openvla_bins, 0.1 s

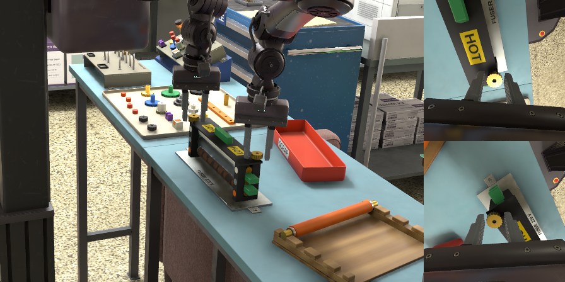R 98 26 1532, -7 93 37, -100 -9 4, 33. L -44 -62 1727, -6 92 38, -99 -2 -13, 33. Base. Camera 706, 6 -93 -37

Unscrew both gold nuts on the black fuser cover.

128 128 128 125 169 144 77 128 128 128 125 167 144 77 128 128 128
